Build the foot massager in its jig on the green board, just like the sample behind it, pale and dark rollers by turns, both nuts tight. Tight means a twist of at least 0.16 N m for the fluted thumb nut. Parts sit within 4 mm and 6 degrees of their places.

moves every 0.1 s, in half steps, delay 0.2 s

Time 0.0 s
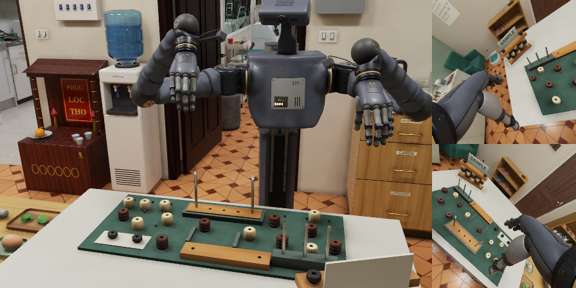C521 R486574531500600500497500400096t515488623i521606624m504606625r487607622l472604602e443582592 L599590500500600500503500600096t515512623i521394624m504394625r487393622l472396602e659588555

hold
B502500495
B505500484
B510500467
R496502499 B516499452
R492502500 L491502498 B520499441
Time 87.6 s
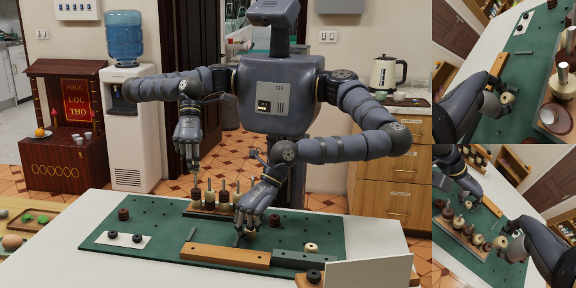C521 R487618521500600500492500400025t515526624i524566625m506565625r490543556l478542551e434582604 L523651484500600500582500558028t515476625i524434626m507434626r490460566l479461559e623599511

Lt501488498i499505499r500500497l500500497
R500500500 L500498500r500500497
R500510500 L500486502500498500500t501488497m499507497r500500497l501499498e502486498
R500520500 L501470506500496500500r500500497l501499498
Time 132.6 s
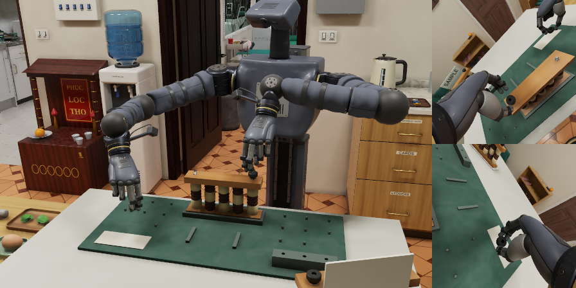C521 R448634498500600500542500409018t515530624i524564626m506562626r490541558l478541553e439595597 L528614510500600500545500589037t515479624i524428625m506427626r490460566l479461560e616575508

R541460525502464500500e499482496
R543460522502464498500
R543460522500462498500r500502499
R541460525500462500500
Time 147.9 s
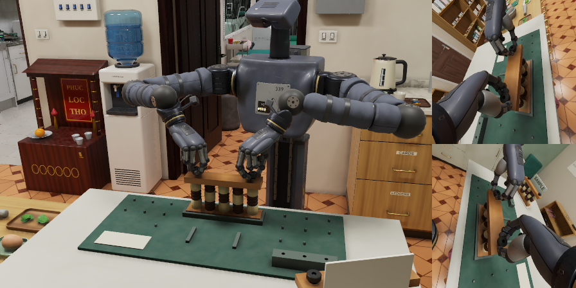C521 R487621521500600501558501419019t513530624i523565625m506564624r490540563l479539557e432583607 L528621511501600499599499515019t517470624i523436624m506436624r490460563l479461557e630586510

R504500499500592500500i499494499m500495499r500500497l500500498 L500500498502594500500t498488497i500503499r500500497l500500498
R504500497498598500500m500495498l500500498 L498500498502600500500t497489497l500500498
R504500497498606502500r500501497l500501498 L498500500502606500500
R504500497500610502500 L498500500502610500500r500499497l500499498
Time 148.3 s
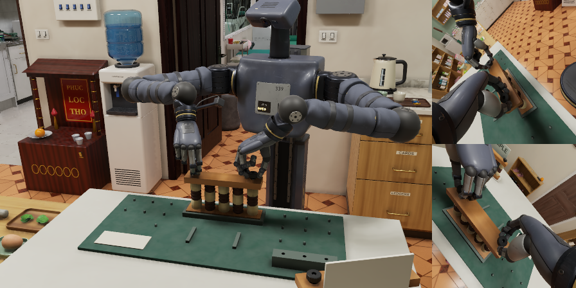C521 R487621521501600501493501400018t513530624i523564625m506563625r490540560l479540554e433581604 L528621510501600499585499448019t517470624i524437624m506436625r490460560l479460554e623589509

R502500498500610502500t504511498i500495499m500496499r500501498l500501498e553486415 L498500500502612500500e400486497
R502498498498586502500i500496499m500497499 L496498501502588502500
R502498498498544502500t505510498r499501499 L496498503502544500500r500499499l500499498
Rt504508498i499497499r499501499l500501499
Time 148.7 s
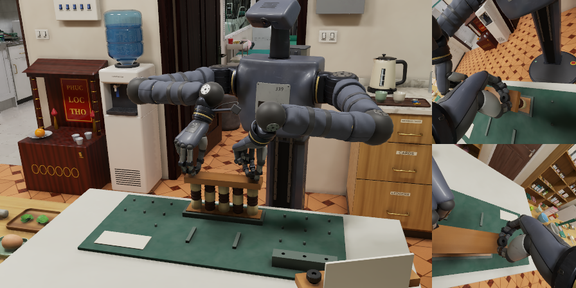C521 R487621521501600500427501432019t513530624i524564625m507564625r491541557l479541552e442579589 L528622510500600500527500404019t516470624i524437624m506436625r490459557l478460552e604588508

Rt504506498i500498499m499498499
Rt504504499m499499500r500501500l500500501 Lt497488497r499499499
Ri500498499r500501501
R502500498500476500500t502502500i500499500m500499500r500500501l500500501 L498498500500478502500t498494498i500501500m500503499
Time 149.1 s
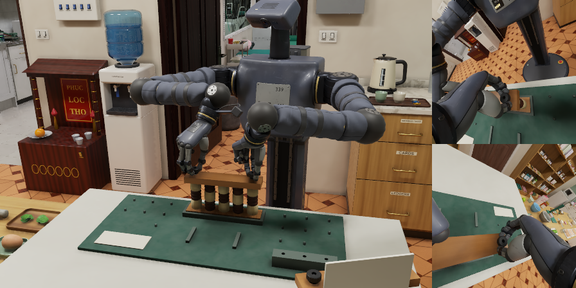C521 R487621521500600500423500436020t513530624i524565625m506564625r490542556l478542551e444579588 L528621510500600500523499403019t516470624i524437624m506436625r490458557l478459551e603588508

R502500498500432500500t500501500i499500500m501500500r500500499l500500499 L498500500500434500500t500500499i500499500m500501500r501501501e565500498
R502500500500400500500t499499500i500501500m501501500 L498500502500402500500t501501500i500498500m500499500
R500500502498392500500t499497500i500502500m501503500r500500499 L498500502500392502500t501502500i500497500m500497500
R500500500498394498500t500496500i500504500m500504500e464508568 L500498500500394502500t501503500i500496500m500497500
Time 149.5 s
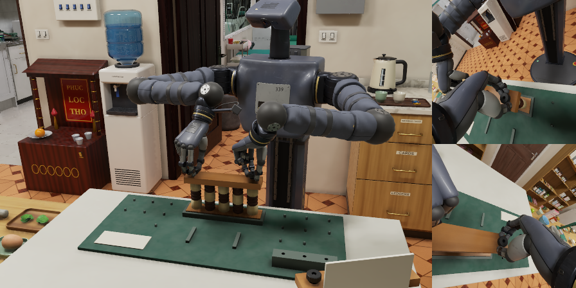C521 R487621521500600501457501410022t513529624i523566625m506565625r490542556l478541551e437580597 L528622510501600499561499420022t516472624i524436624m507435625r490459557l478459551e614588508

R500498498500402498500t500497500i500503500e475496552 L502498500502402502500i500498500m500497500
R498496498498408498500 L500500500500408502500i500501500
R498500500498410498500 L500500500500410502500t500501500i500500501m500498500r500501502l500501501
R498502500500412500500t500499500r500499502l501500501 L500500502500412502500t499501500i500499501r499500504l501502505
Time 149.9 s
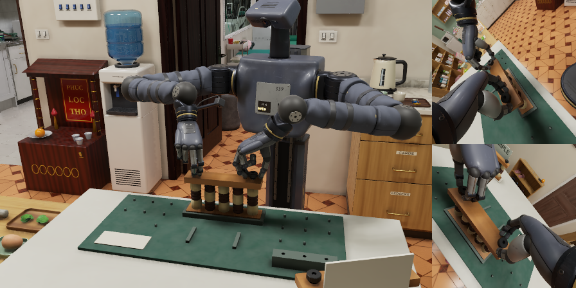C521 R488621521500600500530501405029t513525624i524569625m506569625r490542556l478541551e432581608 L528621510500600499599499483027t517475624i524433624m507432625r491459557l478459551e629584510

R498500498500410500500t501499500r500499504l500499503 L498500502500410500500r499501503e489514498
R500500500500404500500m500501500 L500502500500404500500t499501500i500498500l500501503e468532494
R500500500500398500500t502505500i500496500m500495500r500499508l501498507e532524441 L500500498500398500500t499496500i500504500m500505500r500500506l500500505
R500498500500394500500 L498498498500394500500
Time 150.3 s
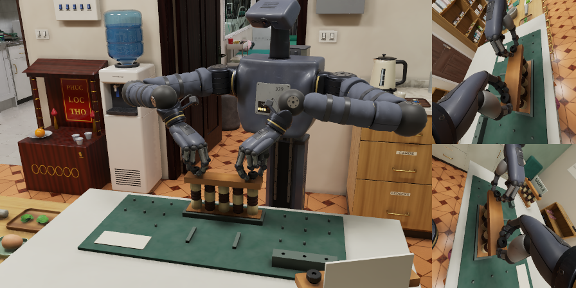C521 R487621521499600500584501445030t514524624i524569625m506569625r490541560l478540553e434586603 L528622511500600500587500549030t516475624i524432625m507430625r490460561l479461555e628586510

R500504502502432500500t501505500i500496500 L500500500500432500500m500505500
R500500498500518500500t500502500i500501500m500500499 L500498500500516498500t500500501i499500500m500501500r500500501
R502500500500580502500t500506499i500499500m500499499r500500499l500500499e463490562 L502500502500580498500t501495499i500502499m500502499r500500499l500500499e559502509
R503498504500598500500t500510497i499497499m500497498r500500497l500500497 L502500502500598500500t501490497i499504499m500503498r500500497l501500497
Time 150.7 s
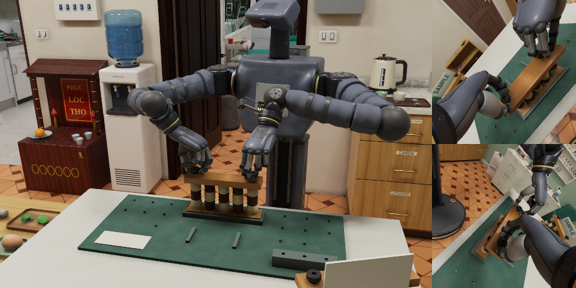C521 R487621520500600500598500480022t516528625i524566625m506565625r490540566l479539559e439588595 L527621510500600500563500578023t515473624i524436625m507435625r490460566l479461560e621586508

R502498502500596500500t501511497m500496499l501500497 L502500500500598500500t501489497m499504498e547496509
R502500500498592500500t502512497i499496499r500500497 L500500498500594500500t500490497i499505499m499505498r500500497l501499497
R502498500498590500500t503511497m500497499r500500497l501501498 L500498498500590502500t499490497r500500497
R504498501498590500500t503513497i500494499m500495499l500500498 L500498498502590502500t499488497i500506498m500506498l500500498
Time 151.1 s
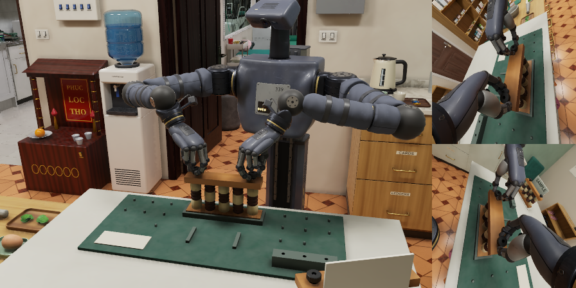C521 R487622521499600501561501421019t513530624i523565625m506563624r490540563l479539556e432584607 L528622511501600499598499517019t517471624i523437625m506436624r490460563l479460557e630586510

R504498499498592500500t504513496r500500497l500500498e505492485 L500498498502594500500r500500497l500500498
R504500497500596500500r500500497l500500498 L500498498502598500500l500500498
R504500497500604500500t504511497i499495499l500501498 L500498498502604502500t498488497r500499497l500499498
R504498497500608502500t504509498i499497499m500497499r500501498l500501498 L500500500502610502500i499505499r500499497l500499498e411498493
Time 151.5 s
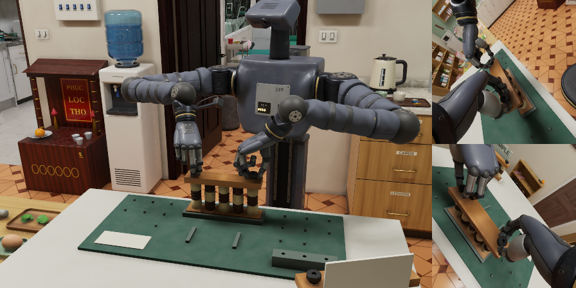C521 R487622521500600501496501400018t513530624i524564625m506563624r490540559l479539554e433582605 L528622511501600499587499451019t517470624i524438625m506437624r490460560l479460554e623590509

R504500497500610502500t504508498r500501498 L498500500500612500500e402482496
R504500497498576502500t503505499i500498499m500498499r500500499 L498498500500578500500t499493498i499503499m500504499r500500499
R504498499500494502500t500501500i500499500m500499500r500499501l500500501 L498498502502494500500t500499500i500501500m500501500r500500501l500500501
R502500500502422502500t500499500i500501500m500501500 L498500502502424500500t500501500i500498500m500499500e571502501
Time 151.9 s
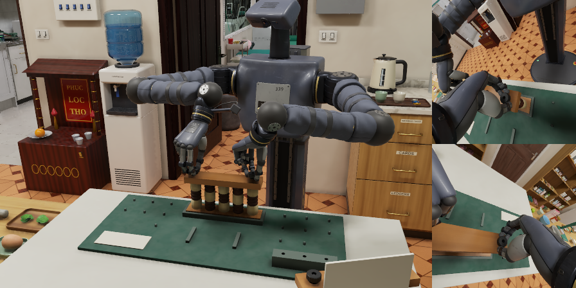C521 R487622521501600499432500427019t513530624i523564625m507563625r490541557l479540552e441579591 L528622510500600499534499406019t516471624i524438625m506437624r490459557l478459552e606588508

R504500501500394502500t500498500i500502500m500502500 L500500502500396500500t500502500i500497500m500497500
R502498502498394500500t500497500i500504500m500504500 L500498502500394500500t501503500i500496500m500496500
R500500500498400498500t500497500i500504500m500504500e472498556 L500500500500400502500i500497500e577480510
R498500498500406498500 L500500498500406502500
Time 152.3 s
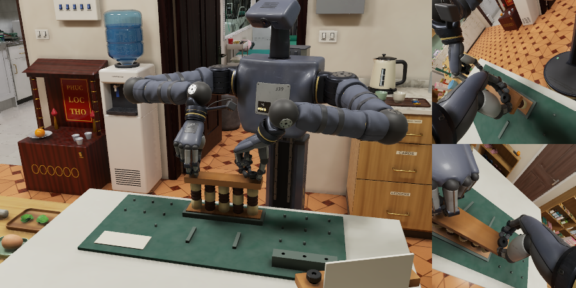C521 R488621521500600501492501400024t513527624i524567625m506566625r490540559l478540553e434582603 L528622511501600499585499447025t516474624i524435625m506434625r490459558l478459553e622588509

R498498498500410500500i500501500 L502498500500410502500t500501500i500498500m500499500r500500502l500500502
R498498498500412500500r500500501l500499501 L500500502500412502500t499501500i500498500m500498500r500500504l500500503
R498500498500410498500t501499500m500501500r500500503l500500502 L500500502500410500500l501502504e498508500
R498502500500406498500t502499500r500500503l500500502e518530464 L500500500500404500500r500500504e475532495
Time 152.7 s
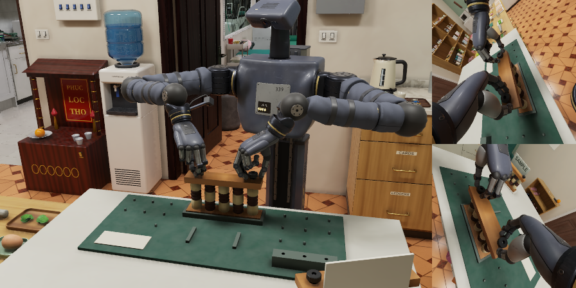C521 R487621521499600501557501418029t513525624i524569625m506568625r491540559l478540553e432583607 L528622511500600499599500512029t516476624i524432625m506432625r490459560l478459555e631583510

R500502500500400500500t502505500i500496500m500496500r500501506l501499506 L498500498500400502500t499495500i500504500m500504500r500501504l501501504
R500502500500394500500l501499505 L498502498500394500500
R500498500500418500500i500496500 L500498498500418500500t499495500l500500502
R500500500500498500500t501501500i500501500m500501500 L500500500500498498500t500498499i500499500m500499500
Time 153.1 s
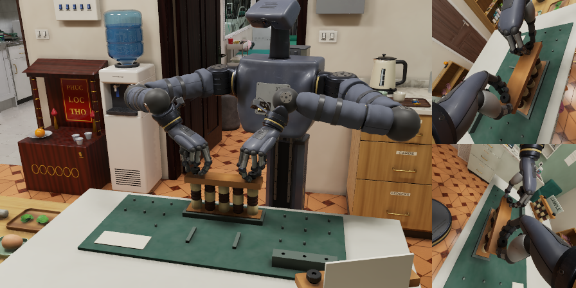C521 R487621521500600500597500477024t514528624i524566625m506566625r491540565l479539558e438588596 L528622510499600500565500576024t515473624i524434625m506433625r490460565l479461559e622586508

R502500500500572502500t501506498i500498499m500499499r499500499l500500499e467490553 L500500502500572498500t501494499i499500500m500501500r500499499l500500499
R503498504500598502500t501512497i499496499m500496499r499500497l500500497 L502500502500598498500t502489497i499503499m500503499r500500497l500500497
R503498504498598500500t501513496i499495498m500495498l501500497 L502498500500598500500t501486496i499505499m500505498l501500497e547494509
R502498500498594500500t503513497i499494499m500495499r500500497 L501500496500594500500r500500497
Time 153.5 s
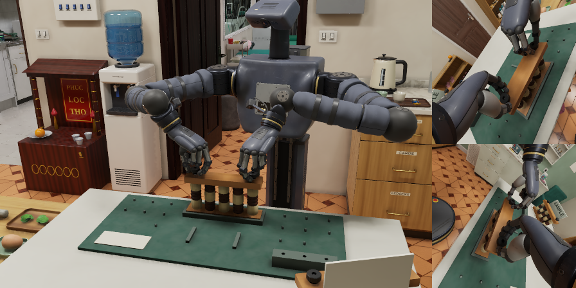C521 R487622521499600501586501449020t514529624i524565625m506564624r490540564l479539558e435587602 L528622511501600500585500553021t516470624i523435625m506435625r490460565l479461559e627588509

R502498500500590500500t504513497r500500497l501501497 L501498494500590502500i500504499m500506498r500500497l501499498
R504498499500590500500 L499498496502590502500t498489497l500500498
R504498499498592500500r500500497e504490491 L498498498502592502500r500500497l500500498e485514497
R504500499498596500500t504512497r500501497l500500498 L498498498502598502500r500500497l500500498
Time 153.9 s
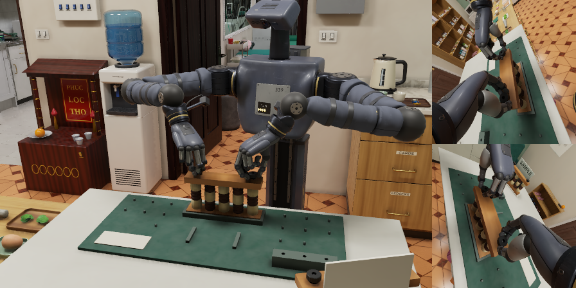C521 R487622521500600501535501406019t513531624i523564625m507564625r490540561l479540555e432582608 L528622511501600499599499488018t518469624i523437624m506435624r491460561l479460555e629588510

R504500499498602500500t504511497i500495499l500500498 L498498498500604500500l500499498
R504500497498608500500t504509498i500496499m499497499r500501497 L498500498500610500500
R504500497500610502500t504508498l500501499e549484415 L496500501502612500500t497488496r499499498l500499498e399492495
R502498498500590502500t503506498i499497499m500498499 L496498501502592500500t498492498i500502500m500503499r500499499
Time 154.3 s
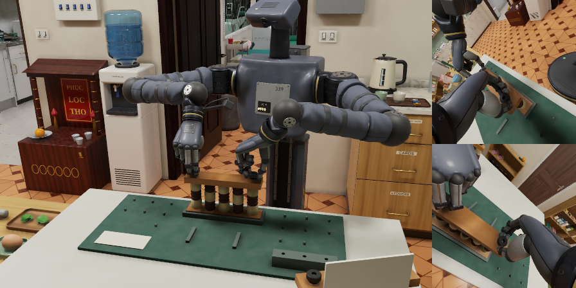C521 R487622521501600500461500408019t513531624i524564625m506564625r490541558l479540552e436581599 L528622510500600499564499424018t517469624i523437624m506436624r491460558l479460553e615590508

R502498498498510502500t501502500i500499500m501499500r500500501l500500501 L496498501502512502500t499497499i500501500m500501500r500500501l500501500
R502500498500432502500t500499500i500501500m501501500l500499501 L496498503502434502500t500501500i500499500m500499500l500501501e563500500
R502500502500398502500t500498500i500502500m500502500 L499498504502398500500t500502500i500497500m500497500r500501501
R502498502500392500500t500497500i500504500m500504500 L500498502500394500500t500502500i500496500m500496500
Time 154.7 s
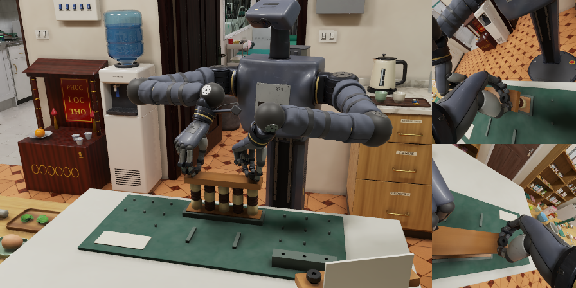C521 R487622521500600501450501413021t513529624i524565625m507564625r490541558l478540553e438580596 L528622510500600499554499416021t517471624i524437625m506435625r491460558l478460553e612589508

R500500500498398500500t500497500i500504500m500504500e470500559 L500500500500398502500
R498500498498406498500i500502500 L500500500500404502500t501501500m500499500
R498498500500410498500m500501500 L500498500502410502500
R498498500500412498500 L500498500502412502500t500502500i500499500m500499500r500500502l501500502
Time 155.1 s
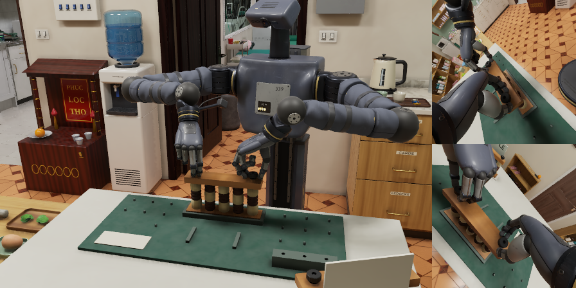C521 R488622521499600501524501403029t513525624i524569625m506569625r490541558l478540553e432581607 L528622510501600499597499476026t517473624i524433625m506432625r491460559l478460553e628586510

R498500498500410498500t501499500r500500502l501500502 L498500500500410500500t498502500i500498500l501501504e500500500
R498500498500406500500i500501500m500501500r500500504l501499504 L500502500500406500500t498502500i500498501m500499501r500499505l500501503e477526496
R498500498500402500500t502505500i500497500m500497500r500499508l501499507 L500500500500402500500t498496500i500502501m500503501r499499506l500500505
R500500500500396500500i500496500m500496500r500499506 L500500498500396500500
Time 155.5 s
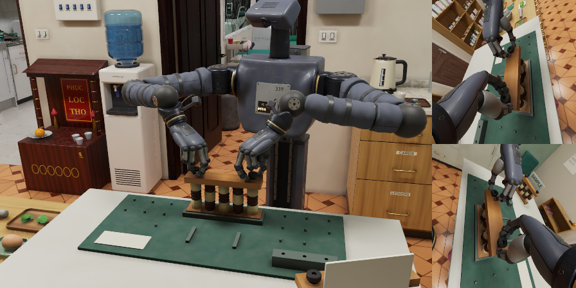C521 R487622521500600501579501439029t514525624i524569625m506569625r490541560l479539555e434585604 L528622511500600500591500542029t516475624i524431625m506431625r491460561l479461556e629587510

R502502502500406500500i500496500 L498500500500406500500i500505500m500505500
R502500500500480500500t500501500i500501500m500501500 L498500500500480500500i500502499m500502499
R500500500500562500500t500506498i500499499m500500499r500500499l500501499 L500500500500562498500t501493499i499503499m500503499r500500498l500500498
R500500502500596502500t500511497i499497499m500497499r500500497l500500497 L504500499500596498500t501487497i499505499m500504498r500500497
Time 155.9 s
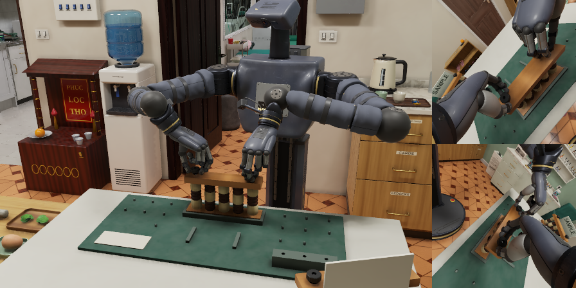C521 R487622521500600500599500486023t516527625i524566625m506566625r490540566l479539560e440588594 L527622511499600500558500581023t515473624i524436625m506435625r490459566l479461560e620587508

R502500502498598500500t501513496i499494498m500495498l501500497e467478561 L502498500498598500500t501486496i499505499m500505498l501500497e553498510
R502500500498594500500i499495499r500500497l501500497 L500498498500594500500t499486496i500506499m500507498r500500497l501499497
R502498500498590500500t504513497i500495499m500497499r500500497l501501497 L500498498500590500500t499487496r500500497
R504498499498590500500r500500497 L500500498502590502500t498488497l500500498
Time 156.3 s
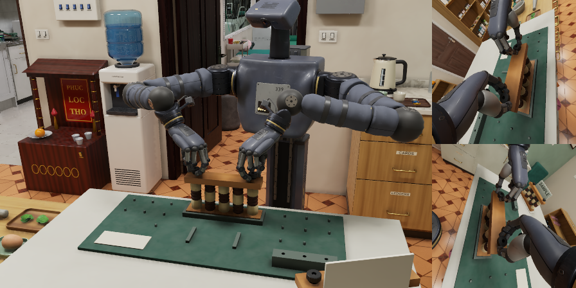C521 R487622521500600501566501425019t513531623i523565624m507564624r490540563l479539557e433584606 L528622511501600499597499524019t517470624i523437625m506435625r490459563l479460556e630588510

R504498499498592500500r500500497l500500498e503492493 L500498498502594502500t498490497i499504499m500505498r500500497l500500498e491512498
R504500499500596500500i499495499r500500497l500500498 L500500498502596500500t497492498i499502499m500504499l500500498
R504500497500602500500m499496499l500500498 L498500498500602500500t497494498i499501499m500503499r500499497l500499498
R504500497498606500500 L498500498502608500500t497495499m500502500l500499498
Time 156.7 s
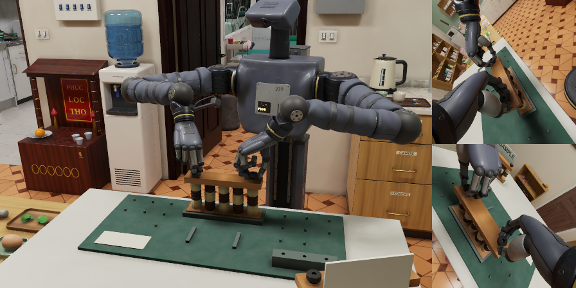C521 R487622521500600501504501400018t513531624i524565625m507564624r490540559l479540554e433582606 L528622511501600499591499458019t516470624i524438625m506436625r490460559l478460554e625590509

R504500497498610502500t505511497r500501498l500501498e546486420 L498500500502610500500l500499499e403492494
R504500497500606502500 L498498500502606500500t497492498i500502500m500503499r500499500
R502498498498570502500 L498498500502572500500r500499499
Rr499502499l500501499 Lt497492498i500501500
